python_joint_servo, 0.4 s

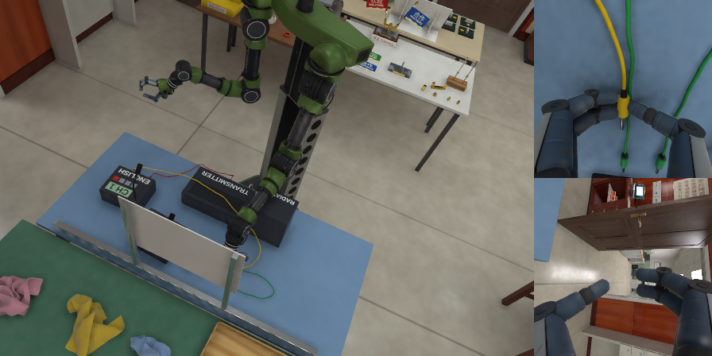R joints 26 -10 125 0 -80 0, 527 -434 287, 87 -41 -26, 24 -11 96, 32, tips 0 -25 129, 12 24 131, -12 24 131. L joints 23 13 67 -8 -42 -162, 558 422 3, 2 -5 -100, 82 58 -1, 10, tips 0 14 130, 12 -14 131, -12 -12 131. Torso joints 738. Base. Camera 1063 1008 1631, -45 -43 -78, -81 57 16
right.servo_j([0.448, -0.176, 2.181, 0.006, -1.398, -0.008])
right.gripper.move(0.032)
right.move_thumb(0.000, -0.025, 0.129)
right.move_index(0.012, 0.024, 0.131)
right.move_middle(-0.012, 0.024, 0.131)
left.servo_j([0.395, 0.223, 1.175, -0.146, -0.725, -2.826])
left.gripper.move(0.010)
left.move_thumb(0.000, 0.014, 0.130)
left.move_index(0.012, -0.014, 0.131)
left.move_middle(-0.012, -0.012, 0.131)
torso.move(0.738)
base.move(0.000, 0.000, 0.000)

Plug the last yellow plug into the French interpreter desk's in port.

right.servo_j([0.444, -0.173, 2.182, 0.004, -1.403, -0.006])
right.move_index(0.012, 0.023, 0.130)
right.move_middle(-0.012, 0.023, 0.131)
left.servo_j([0.395, 0.222, 1.168, -0.145, -0.725, -2.827])
left.gripper.move(0.000)
left.move_thumb(0.000, 0.009, 0.127)
left.move_index(0.012, -0.010, 0.129)
left.move_middle(-0.012, -0.009, 0.129)
torso.move(0.737)
